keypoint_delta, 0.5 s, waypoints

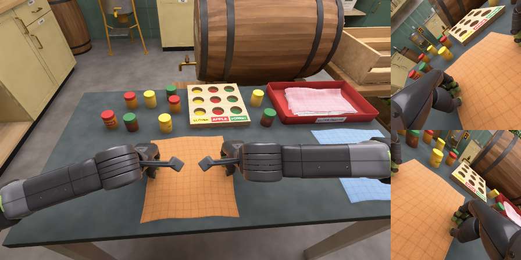R 96 496 309, -3 100 1, -9 -1 100, 14, tips 15 33 125, 21 62 126, 4 61 126, -12 60 122, -28 62 109. L -119 497 300, 3 100 2, 1 2 -100, 12, tips 15 -33 124, 22 -61 126, 4 -60 125, -12 -60 122, -28 -62 109. Base. Head -3 42. Camera 512, 0 73 68, 100 0 0

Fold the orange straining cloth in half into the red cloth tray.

R501496500500500504501500495t499499500i500497500m500499501r500500500l500500500 L500497499500500495500500504t500502500i499500499m500498501r500499500l500500500 B500500500
